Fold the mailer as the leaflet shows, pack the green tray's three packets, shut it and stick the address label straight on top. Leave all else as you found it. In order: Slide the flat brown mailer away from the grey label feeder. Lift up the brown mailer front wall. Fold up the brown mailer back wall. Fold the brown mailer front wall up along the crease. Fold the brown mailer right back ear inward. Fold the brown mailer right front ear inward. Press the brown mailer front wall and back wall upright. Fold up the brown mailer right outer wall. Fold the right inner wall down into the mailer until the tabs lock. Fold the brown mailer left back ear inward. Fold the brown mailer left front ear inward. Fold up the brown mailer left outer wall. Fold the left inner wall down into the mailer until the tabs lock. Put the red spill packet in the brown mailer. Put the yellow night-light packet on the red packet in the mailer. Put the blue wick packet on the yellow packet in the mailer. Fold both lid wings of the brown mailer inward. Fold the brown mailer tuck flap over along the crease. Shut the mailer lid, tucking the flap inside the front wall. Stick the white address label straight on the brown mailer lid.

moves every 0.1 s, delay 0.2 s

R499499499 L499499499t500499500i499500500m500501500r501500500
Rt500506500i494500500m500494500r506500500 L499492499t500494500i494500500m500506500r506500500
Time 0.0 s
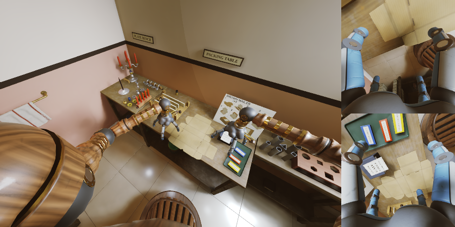C549 R605692352500600500402500522195t500390679i609500679m500609679r391500679e662601267 L488710388500600500598500478196t500610679i610500679m500390679r390500679e405646324

Rt500512500i489500500m500489500r511500500 L500482499t500489500i488500500m500512500r512500500
Rt500511500i489500500m500489500r511500500 L500482499t500489500i489500500m500511500r512500500
Rt500508500i489500500m500489500r511500500 L499491499t500492500i489500500m500511500r511500500
Rt500505500i489500500m500489500r511500500 Lt500494500i489500500m500511500r511500500
Rt500505500i489500500m500489500r511500500 Lt500495500i489500500m500511500r511500500
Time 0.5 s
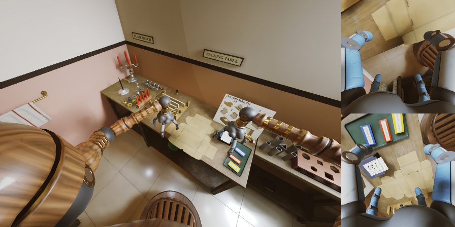C549 R605692352500600500402500522173t500404679i596500679m500596679r404500679e662601267 L488704388500600500598500478173t500596679i596500679m500405679r405500679e405645325

Rt500506500i489500500m500489500r511500500 Lt500494500i489500500m500511500r511500500
Rt500507500i489500500m500489500r511500500 Lt500493500i489500500m500511500r511500500
Rt500508500i489500500m500489500r511500500 Lt500492500i489500500m500511500r511500500
R499498498t500509500i489500500m500489500r511500500 L499499498t500491500i489500500m500511500r512500500
Rt500509500i489500500m500489500r511500500 Lt500491500i488500500m500512500r512500500
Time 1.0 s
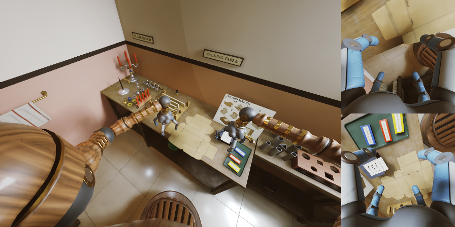C549 R605692352500600500402500522145t500414679i578500679m500578679r422500679e662601267 L488705388500600500598500478144t500586679i578500679m500422679r422500679e405645325

Rt500509500i488500500m500488500r512500500 Lt500491500i488500500m500512500r512500500
Rt500509500i488500500m500488500r512500500 L499499499t500491500i488500500m500512500r512500500
Rt500509500i488500500m500488500r512500500 Lt500491500i488500500m500512500r512500500
Rt500511500i487500500m500487500r513500500 Lt500489500i488500500m500512500r512500500
Rt500512500i487500500m500487500r513500500 Lt500488500i487500500m500513500r513500500
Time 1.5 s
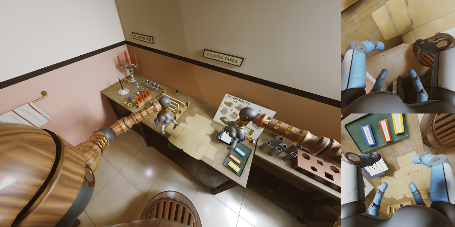C549 R605692351500600500402500522112t500429679i561500679m500561679r439500679e662600267 L488704387500600500598500478111t500571679i560500679m500440679r441500679e405645325

Rt500512500i487500500m500487500r513500500 Lt500488500i487500500m500513500r513500500 B501503497
Rt500513500i487500500m500487500r513500500 Lt500487500i487500500m500513500r513500500 B504512489
Rt500513499i487500499m500487499r513500499 Lt500487500i487500500m500513500r513500500 B509525479
R496499501t500513499i486500499m500486499r514500499 Lt500487500i487500500m500513500r513500500 B514536469
Rt500513500i487500500m500487500r513500500 Lt500487499i487500499m500513499r513500499 B517545461
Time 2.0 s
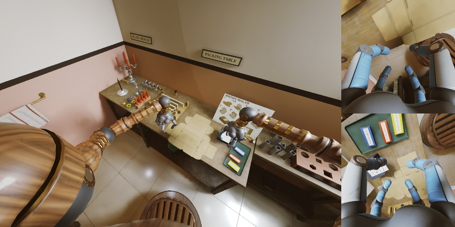C548 R604692352499600500402499522072t500449679i541500679m500541679r459500679e660601268 L487704388499600500598501478071t500550679i540500679m500460679r460500679e403645326

Rt500512500i488500500m500488500r512500500 Lt500487499i486500499m500514499r514500499 B520552455
Rt500512500i488500500m500488500r512500500 Lt500488500i487500500m500513500r513500500 B522557451
Rt500512500i487500500m500487500r513500500 Lt500489500i488500500m500512500r512500500 B522558449
Rt500512500i492500500m500492500r508500500 Lt500488500i494500499m500506499r506500499 B522556450
Rt500512500i493500499m500493499r507500499 Lt500488500i494500499m500506499r506500499 B520552453
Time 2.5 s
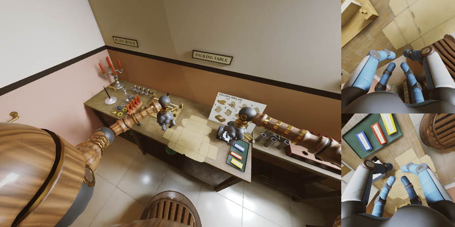C549 R605692352500600500402500522033t500470679i522500680m500522680r478500680e663601267 L488705388500600500598500478032t500530679i521500680m500479680r480500680e406645325

Rt500510500i498500499m500498499r502500499 L500499499t500488500 B518546459
Rt500507496i486500493m500486493r514500493 Lt500494496i487500494m500513494r513500494 B514537467
Rt500502500i499500500m500499500r501500500 Lt500498500i498500500m500502500r501500500 B510527476
Rt500504499i496500498m500496498r504500498 Lt500496499i496500498m500504498r504500498 B506516485
Rt500512495i486501491m500485491r514501491 Lt500503502i503499502m500497502r497499502
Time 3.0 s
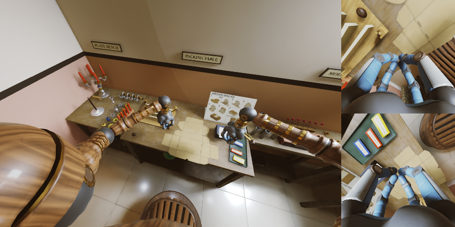C549 R605692351500600500402500522009t500484677i512499677m500512677r488499677e664600266 L488705387500600500598500478009t500516677i512501677m500488677r489501677e406645324

Rt500501501i502500502m500502502r498500502 Lt500501500i500499500m500500501r500499500
Rt500500499i498501500m500498499r502501500 Lt500493496i490500494m500511494r510500494
Rt500498501i504501502m500503501r496500502 Lt500499500i501500500m500500499r499500500
Rm500502501 Lt500497498i494500497m500507496r506500497
Rt500500501i503500501 Lt500500499i499499500m500502499r501499500
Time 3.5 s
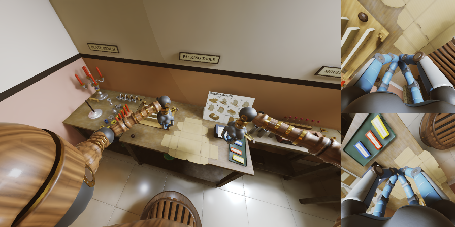C549 R604692352500600500402500522008t500485678i512500678m500513678r488500678e662601267 L487704388500600500598500478007t500514677i511501677m500488677r489501677e404645325

Lt500497498i494500497m500507496r506499497
Lt500500501i499499500m500502499r501499500
hold
hold
R499499499 Lt500500501i503500501m500498501r496500501
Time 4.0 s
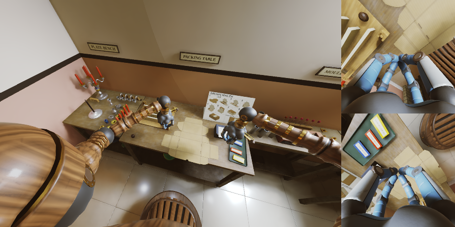C549 R605692351500600500402500522010t500485679i515500679m500515679r485500679e662601267 L488704387500600500598500478008t500515678i511500677m500488678r489500677e405645325

R498499501
R495498504501500500500 Li503500501
R492496507502501500500e495507506
R490495510503501500500e494510507
R488494514503501500500e492511510
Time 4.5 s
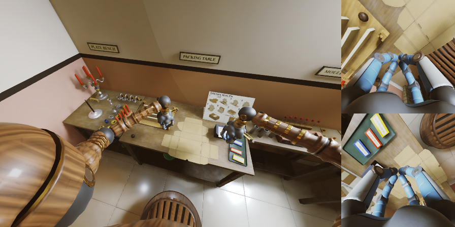C549 R603692353500600501403499523010t500485679i515500679m500515679r485500679e661602268 L488705388500600500598500478010t500515679i515500678m500486678r485500678e405645325

R485493517504502501500e490514511
R481492520505503501500e489516512
R479491522506503501500e487518513
R478489523506504501500e485519514
R476488524507505501500e483521514
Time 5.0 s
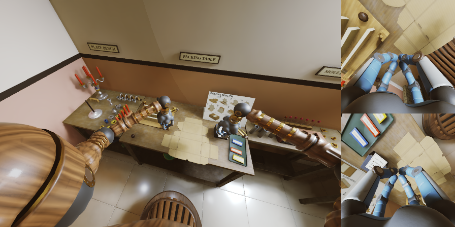C549 R594688364498600509404496527010t500485679i515500679m500515679r485500679e656609273 L488704387500600500598500478010t500515679i515500679m500486678r485500678e405645325

R475488525507505502500e481523514
R475487525507506502500e478524515
R475487525507508503500e476526514
R475487524507509503500e475527513
R476487522507510503500e473527513
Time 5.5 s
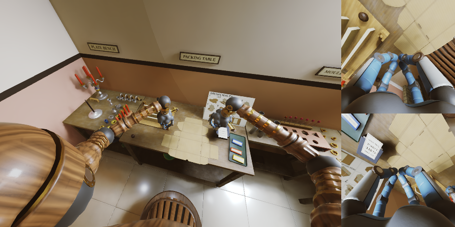C549 R581681378495598521408488537010t500485679i515500679m500515679r485500679e646622280 L488705387500600500598500478010t500515679i515500679m500486678r485500678e405645324

R477488521506511504500e471528511
R479490519505512505500e469529509
R481493516505513505500e468529507
R484496513504514505500e467528505
R487499510503515505500e466528504
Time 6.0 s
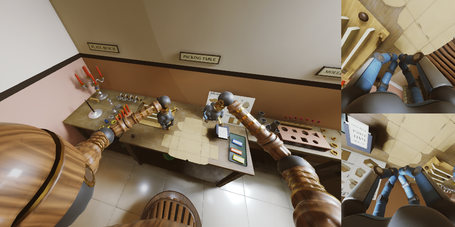C549 R569676390493595531419476554010t500485679i515500679m500515679r485500679e630637285 L488704387500600500598500478010t500515679i515500679m500486678r485500678e405645324

R489502507502515505500e465527502
R491506503500516505500e465526500
R494510500499517504500e465525497
R496514497499517504500e466524495
R498516494498517503500e467522492
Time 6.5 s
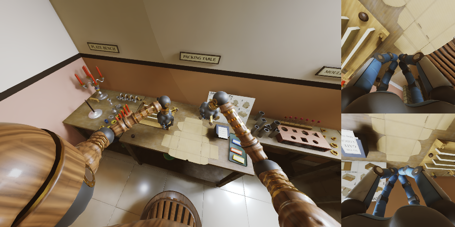C549 R563678394493594533442469575010t500485679i515500679m500515679r485500679e611652284 L488704387500600500598500478010t500515679i515500679m500486678r485500678e405645324

R502517492498517503500e468521491
R505518489498517502500e469520489
R508518487498517501500e471518488
R511518486498517500500e473516488
R515517485498516499500e475514487
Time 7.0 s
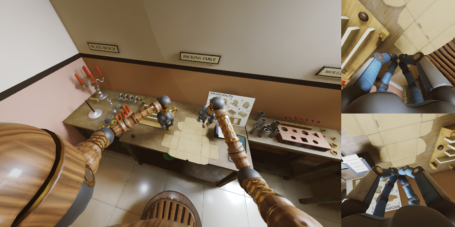C549 R565688389498595530471471591010t500485679i515500679m500515679r485500679e594664277 L488704387500600500598500478010t500515679i515500679m500486678r485500678e405645324

R519516484499516497500e477513486
R522514482499516496500e480511486
R523513481499515496500e482510486
R524512481499514496500e484509487
R524511480499512495500e486508487
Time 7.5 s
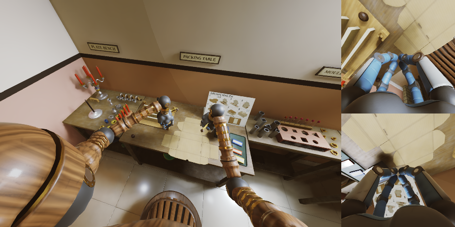C549 R576697381510596526499474597010t500485679i515500679m500515679r485500679e582672267 L488704387500600500598500478010t500515679i515500679m500486678r485500678e406645325

R523509480499511495500e489506488
R520508481499510495500e490505490
R518507482499509496500e492504492
R515506484499508496500e494503494
R513504487499506497500e496501496
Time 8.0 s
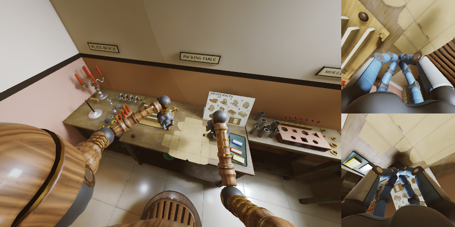C549 R589703371522595521517475595010t500485679i515500679m500515679r485500679e575676259 L488704388500600500598500478010t500515679i515500679m500486678r485500678e406645325

R510503490499504498500e497501498
R506502493499503498500
R503501496
hold
hold
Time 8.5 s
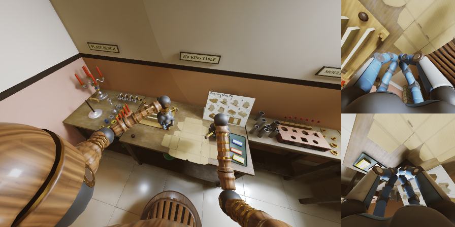C549 R594704366528595517523476594010t500485679i515500679m500515679r485500679e573677257 L488704388500600500598500478010t500515679i515500679m500486678r485500678e406645325

hold
hold
hold
R501499499
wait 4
L502498500501501500500
L505497501501503500500e506501502
L509495502502505499500e509503501
L512494504503507499500e511504501
L515492505504509499500e514505501
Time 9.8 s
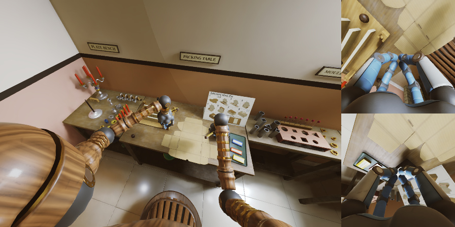C549 R594704366528595517523476594010t500485679i515500679m500515679r485500679e574677257 L490704388500600501597500475010t500515679i515500679m500486678r485500678e407645325

L517491506505511499500e516507500
L519489507505512498500e518508499
L521489507506513499500e521509499
L521488508507515500500e522510498
L521488507507516500500e523511496
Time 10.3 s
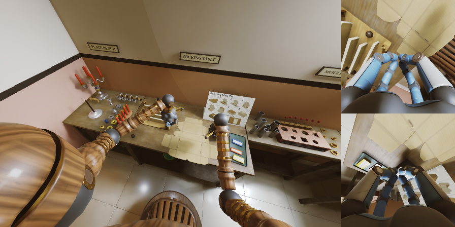C549 R594705366528595517523476594010t500485679i515500679m500515679r485500679e574677257 L498699393504600508590500456010t500515679i515500679m500486678r485500678e416650324

L521488506507516500500e524511494
L520489505507517501500e525512493
L518490505508517502500e525513491
L516491504508517502500e525513489
L513493503507517503500e525513488
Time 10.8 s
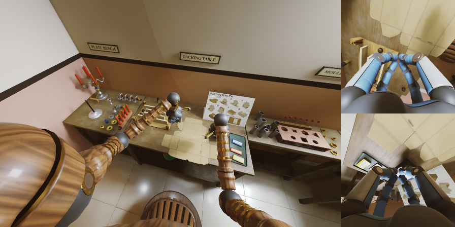C549 R594705366528595517523476594010t500485679i515500679m500515679r485500679e573677257 L510693398507598519572508431010t500515679i515500679m500486678r485500678e429656321

L510496501507517505500e525513487
L507498500506517506500e524512485
L504499498505516507500e523512484
L501502497505515507500e521512483
L498505495504515508500e518511482
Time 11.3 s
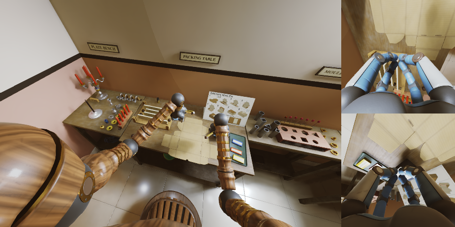C549 R594705366528595517523476594010t500485679i515500679m500515679r485500679e573677257 L515691400507596527545521413010t500515679i515500679m500486678r485500678e442664313

L494507494503515509500e517510482
L492508493502514509500e516510482
L490510492501513510500e514509483
L489510491501512510500e512507484
L488511491500511509500e510507484
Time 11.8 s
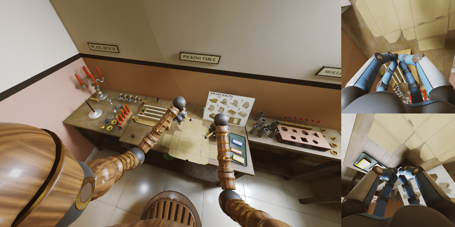C549 R594704366528595517523476594010t500485679i515500679m500515679r485500679e573677257 L513694397500595530514530406010t500515679i515500679m500486678r485500678e451670303

L487511491499510509500e508506485
L487510491499510509500e507505487
L487509491499509508500e505505488
L487509491499507507500e504504490
L489508492498505506500e504503492
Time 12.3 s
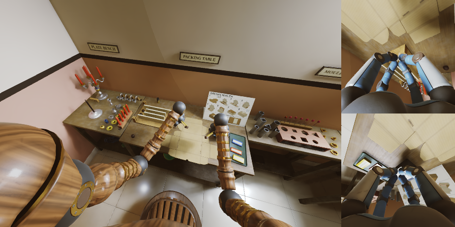C549 R594705366528595517523476594010t500485679i515500679m500515679r485500679e573677257 L505701393490595530489529405010t500515679i515500679m500486678r485500678e455674293

L491505494498504505500e503501495
L493504495499504504500e502501496
L495503496500503503500
hold
L499499499
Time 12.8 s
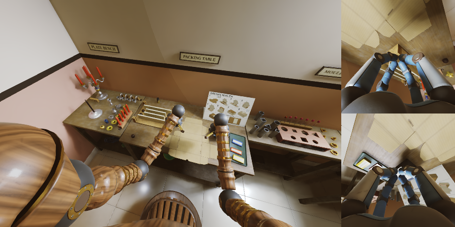C549 R594705366528595517523476594010t500485679i515500679m500515679r485500679e573677257 L500704390484595528477524406010t500515679i515500679m500486678r485500678e456675289

hold
hold
R499520503 L499520503
R499541508 L498540508
R498547509 L498547509
R499544509 L499545509500500500500
